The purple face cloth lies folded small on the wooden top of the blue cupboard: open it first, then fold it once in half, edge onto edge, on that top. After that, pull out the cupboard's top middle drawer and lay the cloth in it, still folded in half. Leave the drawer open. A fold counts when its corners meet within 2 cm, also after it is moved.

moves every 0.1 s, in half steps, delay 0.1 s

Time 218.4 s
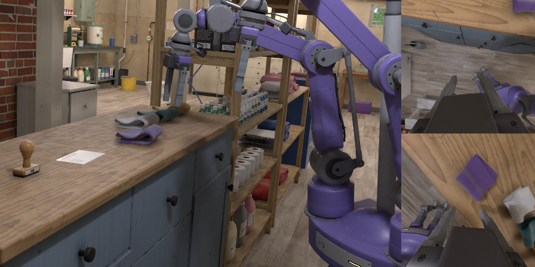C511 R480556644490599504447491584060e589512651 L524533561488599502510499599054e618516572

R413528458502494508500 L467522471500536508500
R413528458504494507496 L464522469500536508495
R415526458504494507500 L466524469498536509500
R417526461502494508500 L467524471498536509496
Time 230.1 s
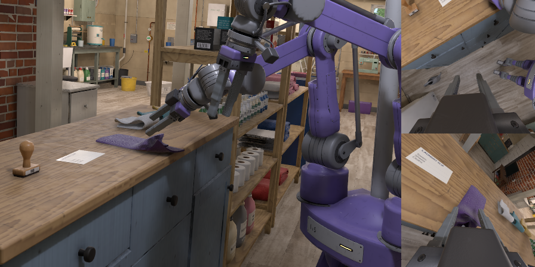C511 R471565604436561546506444583048e586500641 L513543533478597511565506576040e621501565

R499480513478506476500
R498486519477514481500
R499492523478520484497
R498498527478524486500
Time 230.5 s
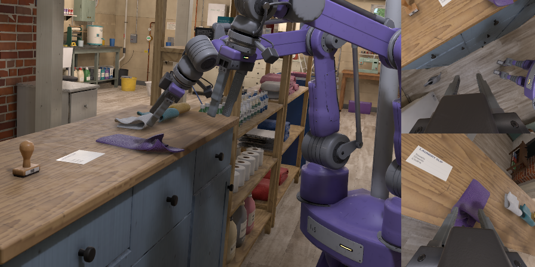C511 R471561607449577539503456590048e586500643 L513543533478597511565506576040e621501565

R497500531478526486500
R495500534477526487496
R495502532477526487500
R495502532478526486500
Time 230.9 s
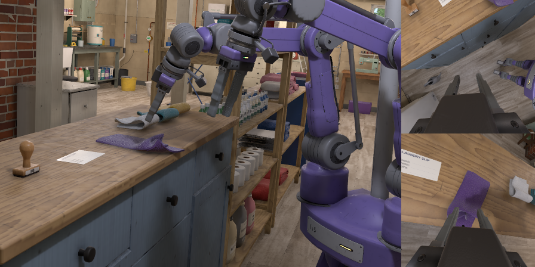C511 R470561613465587533517471594044e583500643 L513543533478597511565506576040e621501565

R495500532478524486500
R495500532478524486500
R497500531478526486497
R496500530478526486500
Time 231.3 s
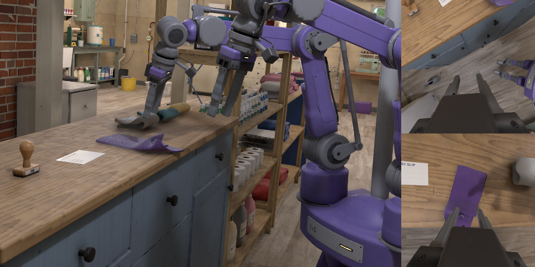C511 R469561621482596522534485593041e578502643 L513543533478597511565506576040e621501565

R495500530477524487500
R495500530477524487500
R495498530478524486500
R497498523483520487500
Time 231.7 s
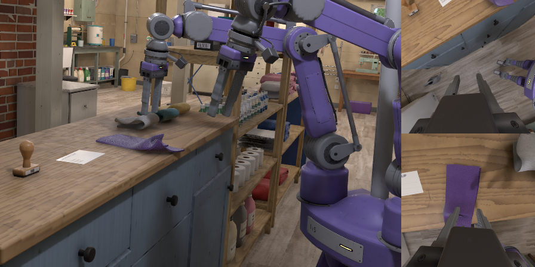C511 R468561628494600507550497586041e573503645 L513543533478597511565506576040e621501565

R498500517488514492497
R498500509495508497500
hold
R500500498500500500500
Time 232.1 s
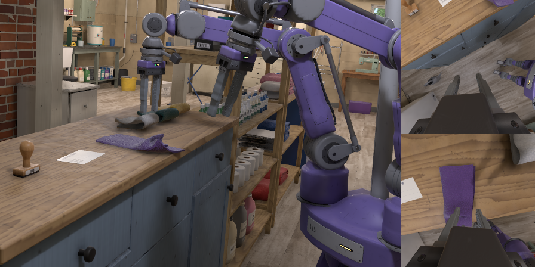C511 R467560631500600500558500581038e570505647 L513543533478597511565506576040e621501565

hold
R500500500
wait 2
R492508500500500500505
R479520499500498500516
R459534499500496500500 L500500500
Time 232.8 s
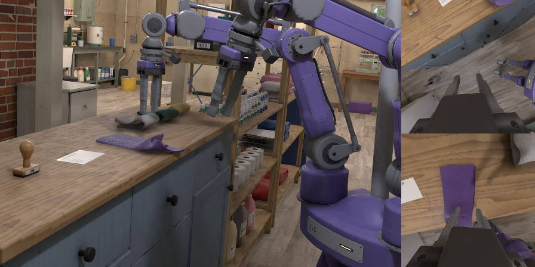C511 R466561631500600500558500581038e569505647 L514543533478597511565506576040e621501565

R444546498500494500520
R442554499500494500500
R451554499500496500500
R467546499
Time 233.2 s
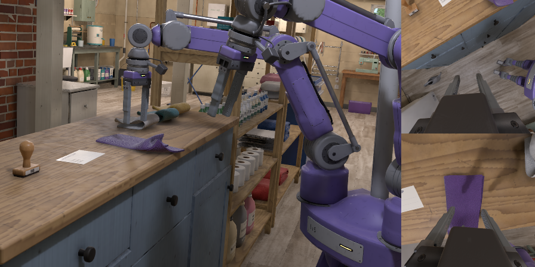C511 R456570630500600500555500583064e559511646 L513543533478597511565506576040e621501565

R484538500
R494528499
R500518500
R500508500
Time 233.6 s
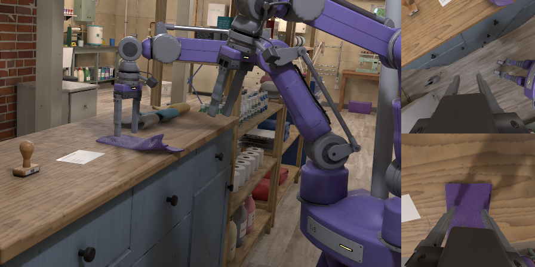C511 R451578630500600500554500584064e554514645 L514543533478597511565506576040e621501565

R500502500
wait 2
R500502500
R500506500
R500508500
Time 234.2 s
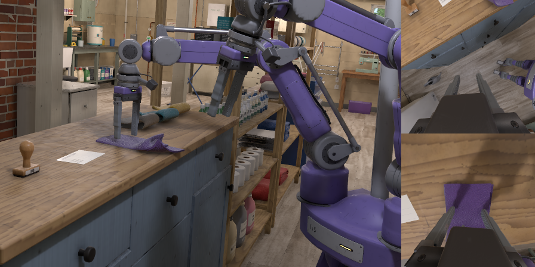C511 R451580630500600500554500584064e554514645 L514543533478597511565506576040e621501565

R500510500
R500510500
R500510500
R500510500
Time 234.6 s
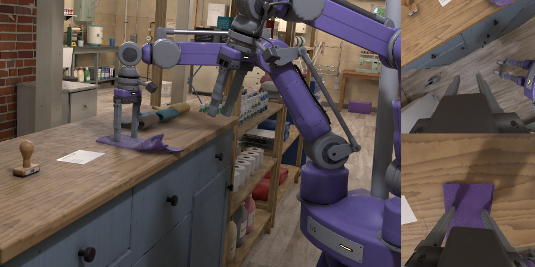C511 R451582630500600500554500584064e554514645 L514543533478597511565506576040e621501565

R500510500
R500500500
hold
hold
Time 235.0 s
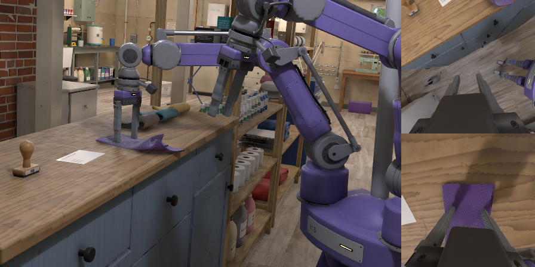C511 R451583630500600500554500584064e554514645 L514543533478597511565506576040e621501565

hold
hold
hold
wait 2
R499502506500496500500
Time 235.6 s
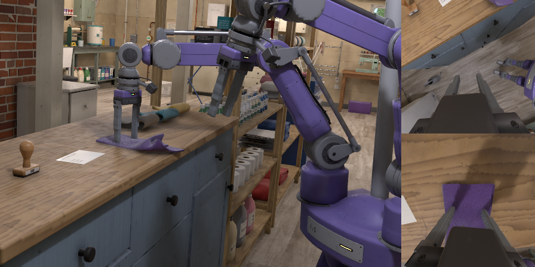C511 R451583630500600500554500584064e554514645 L514543533478597511565506576040e621501565

R498502517500492500500
R496502536500488500500
R495504550500484498500
R493504559500480498500
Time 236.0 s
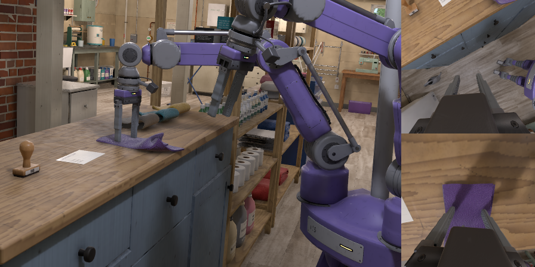C511 R451583634500600500550500587064e554514646 L514543533478597511565506576040e621501565

R494502563500478500500
R494502563500480500500
R495504559500480500500
R494504546500484500500
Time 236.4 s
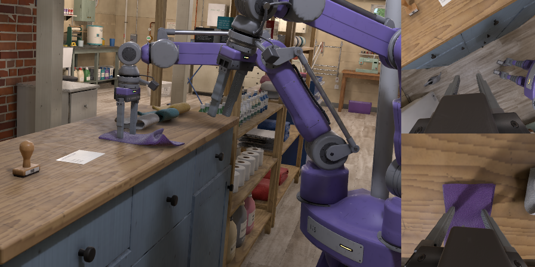C511 R450583646500600500536500593064e553514650 L514543533478597511565506576040e621501565

R496502530500490500500
R498502517
hold
hold
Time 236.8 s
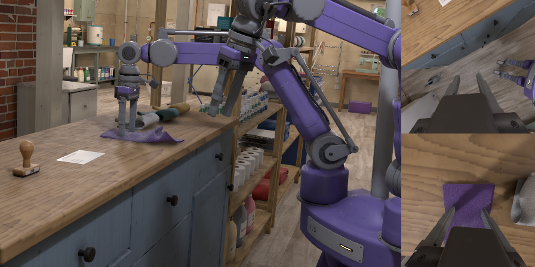C511 R449583653500600499529500596064e553515652 L514543533478597511565506576040e621501565

hold
hold
R500492502
R502478502500500500494
R517458502
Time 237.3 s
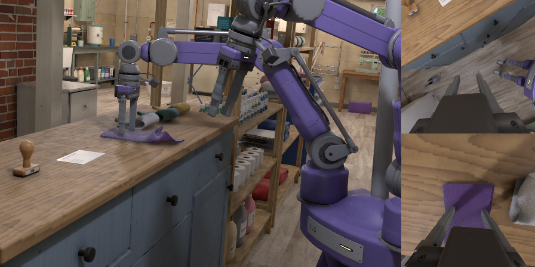C511 R449581653500600500529500596064e553514652 L514543533478597511565506576040e621501565

R535444502500500500491
R554442502
R564448502500502500491
R568454503
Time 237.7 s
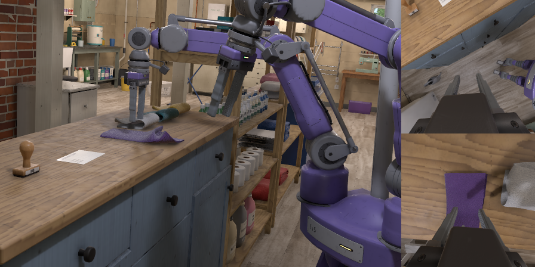C511 R456571653500600500529500596050e560510652 L513543533478597511565506576040e621501565

R564460504500502500497
R548470503
R531480501
R514492499
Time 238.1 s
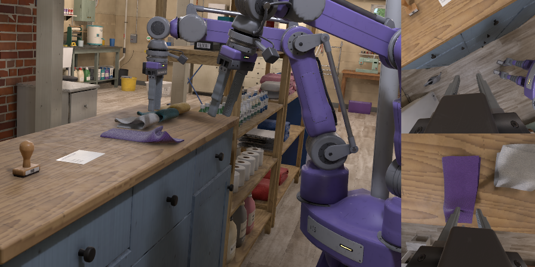C511 R469563654500600499530501595038e573503652 L514543533478597511565506576040e621501565

hold
R500500500
hold
R498502502
R495510503
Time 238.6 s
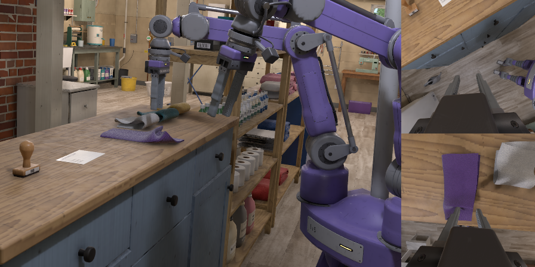C511 R471561654500600500530500595038e575502652 L514543533478597511565506576040e621501565

R489522507
R480542511
R471558517
R470564519
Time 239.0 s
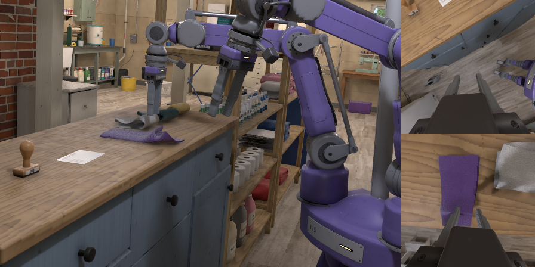C511 R468566655500600500530500595038e572503652 L514543533478597511565506576040e621501565

R473562516498500500500
R482546510
R489528507
R495518503
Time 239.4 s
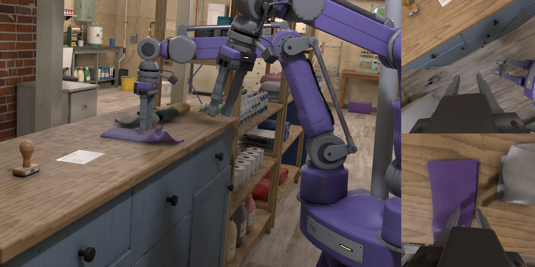C511 R462580659500600499530501595038e566506653 L513543533478597511565506576040e621501565

R498516500
R500514500
R500510500500500500494
R498504500
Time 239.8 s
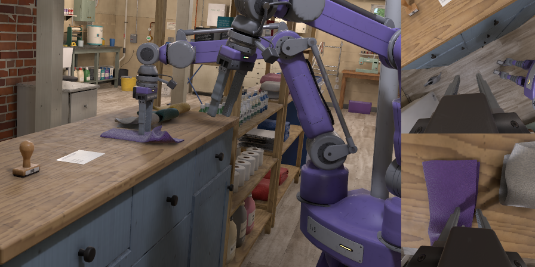C511 R462583659500600499530501595038e565507653 L514543533478597511565506576040e621501565

R498502500498500500488
R498502500496500501500
R500504500496500501482
R500502500495500503500
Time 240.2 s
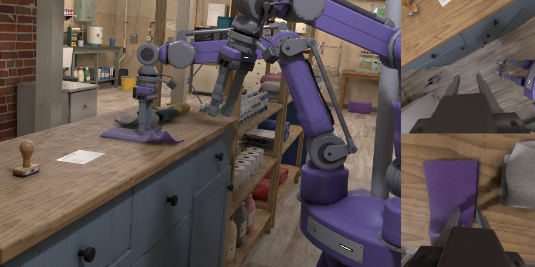C511 R462583659500600497530503595038e565507654 L514543533478597511565506576040e621501565

R498500502491500504490
R498500500487500505490
R500498500487500505490
R500498500492500502491
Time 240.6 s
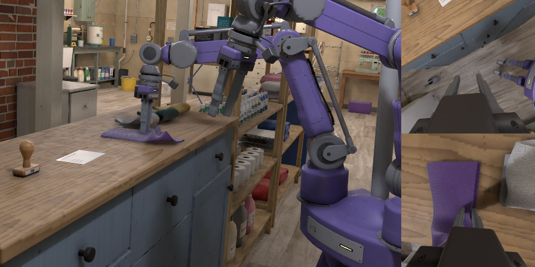C511 R462583659497599490530510595017e566506655 L514543533478597511565506576040e621501565

R498500500498500498492
R500502500
R502502500500500500495
hold
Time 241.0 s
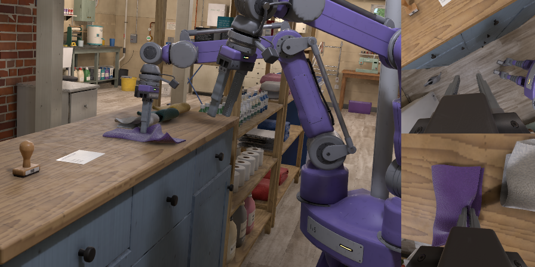C511 R462582659497599487530514594006e566506655 L514543533478597511565506576040e621501565

hold
hold
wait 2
R500498500506500499500
R500494500512500497500
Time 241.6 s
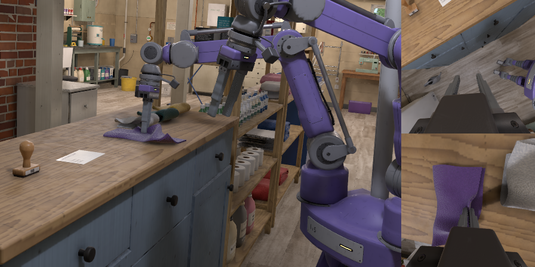C511 R462582659496599487530514594003e567506655 L514543533478597511565506576040e621501565

R499490496521500493500
R499484494528500489500
R496480493532500489500
R496478491534500488500
